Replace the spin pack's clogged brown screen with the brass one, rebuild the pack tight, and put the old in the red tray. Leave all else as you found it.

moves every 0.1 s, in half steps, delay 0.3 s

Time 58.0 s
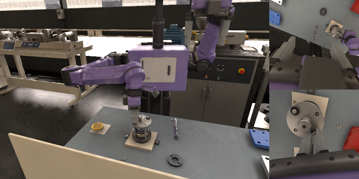C525 R495609406500600500508500400012e421568444 L552525389500600500400500506094e591504455

R502500501500500500500
R502500501500500500510
R502500501500500500507
hold
R500500500
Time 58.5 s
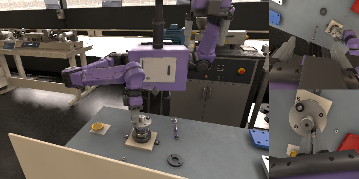C525 R495609406500600500520500402012e421570444 L552525389500600500400500506094e590504455

R500498500500504500500
R500484500500522500500
R500470500500548500500
R500466500500588500500
R500472500500622500500e493446508
R500484500500646500500e496448507
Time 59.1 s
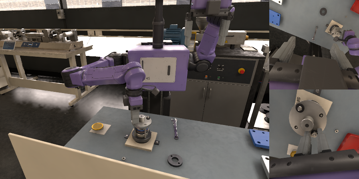C525 R495609406500600500518500402019e421569444 L552525389500600500400500506094e590504455

R500492500500656500500e498450509
R500498500500660500500e501450508
R500498500500660500500
R500498500500660500500
R499498502500660500500e504450511
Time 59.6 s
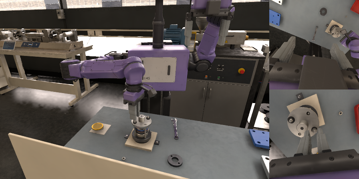C525 R495604406500600500445500417019e421559445 L552525389500600500400500506094e591504455

R500500500500660500500
R500500500500660500500
R500500500500660500500e508452512
R500498500500660500500
R500500500500660500500
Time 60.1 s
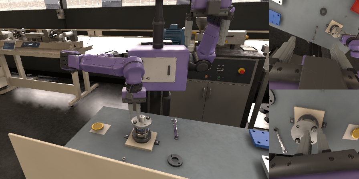C525 R495604407500600500402500521019e421547447 L552525389500600500400500506094e591504455

R500500500502658501500e517446514
R500500500502660501500
R500498500500660500500e519450514
R500498500500660500500
R499500502500660500500e524448518
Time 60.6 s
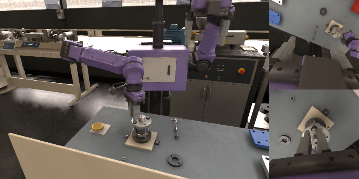C525 R495604406500600500463500593019e423539450 L552525389500600500400500506094e591504455

R499500502500660500500
R500500500500660500500e534444522
R500498500500658500500
R500498500500658500500e543444524
R498498499500658500500
